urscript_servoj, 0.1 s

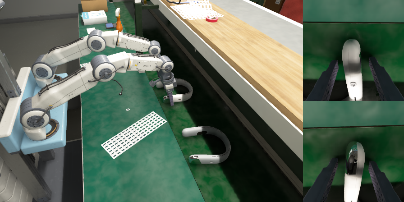R joints -9 60 47 2 62 14, 911 -82 17, 19 6 -98, 10 99 8, 53. L joints -11 60 48 0 59 16, 915 66 18, 23 -4 -97, -9 99 -7, 53. Torso joints 532. Camera 576 -911 766, 20 73 -65, 96 -26 0
servoj([-0.1521, 1.0435, 0.8245, 0.0295, 1.0753, 0.2517]) # right
rq_move(86) # right
servoj([-0.1838, 1.0401, 0.8343, 0.0027, 1.0351, 0.2763]) # left
rq_move(86) # left
set_torso([0.532])

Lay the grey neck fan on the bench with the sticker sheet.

servoj([-0.1526, 1.0300, 0.8217, 0.0297, 1.0911, 0.2527]) # right
servoj([-0.1849, 1.0278, 0.8360, 0.0037, 1.0456, 0.2769]) # left
